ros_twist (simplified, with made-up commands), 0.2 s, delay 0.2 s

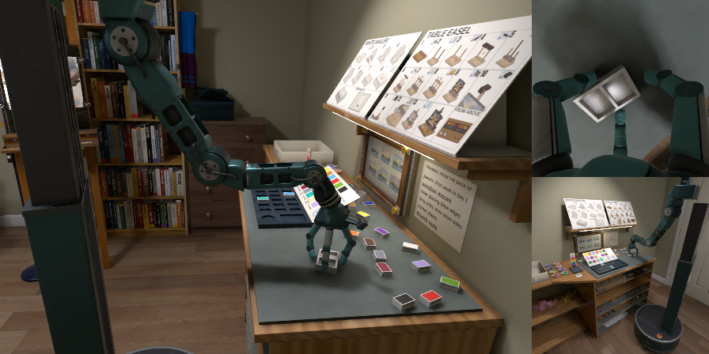R 518 -231 855, -16 -19 -97, -98 18 12, 77, tips 0 -47 152, 40 23 152, -41 24 152. Base. Camera 45 -893 1361, 37 87 -32, 92 -38 3

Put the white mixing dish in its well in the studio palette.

twist: {linear: {x: 0.000, y: 0.000, z: 0.000}, angular: {x: 0.00, y: 0.00, z: 0.00}}
gripper: {position: 0.053}
thumb: {thumb_x: 0.000, thumb_y: 0.029, thumb_z: -0.001}
index: {index_x: 0.000, index_y: 0.000, index_z: 0.000}
middle: {middle_x: 0.026, middle_y: -0.018, middle_z: -0.001}
cmd_vel: {linear: {x: 0.000, y: 0.000}, angular: {z: 0.00}}
